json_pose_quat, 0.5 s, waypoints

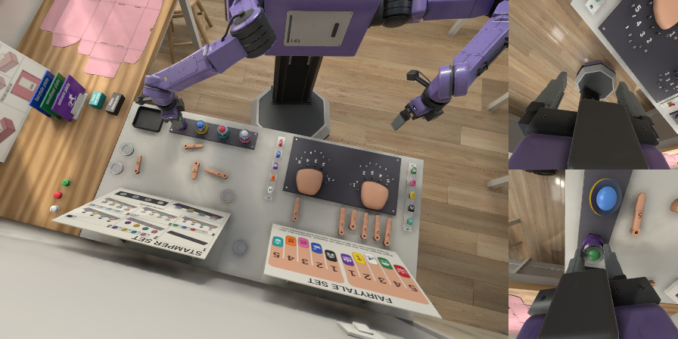R 363 -480 60, 0 0 -100, 98 18 0, 38. L 400 308 165, 0 0 -100, 41 -91 0, 94. Base. Camera 826 -157 984, -29 -3 -96, -3 100 -3
{"right": {"position": [0.363, -0.480, 0.060], "rotation": [0.000, -0.641, -0.767, 0.002], "gripper": 0.038}, "left": {"position": [0.400, 0.308, 0.165], "rotation": [0.000, 0.978, 0.208, 0.001], "gripper": 0.094}, "base": [0.000, 0.000, 0.000]}

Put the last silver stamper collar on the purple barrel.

{"right": {"position": [0.364, -0.479, 0.059], "rotation": [0.001, -0.969, -0.248, 0.003], "gripper": 0.000}}
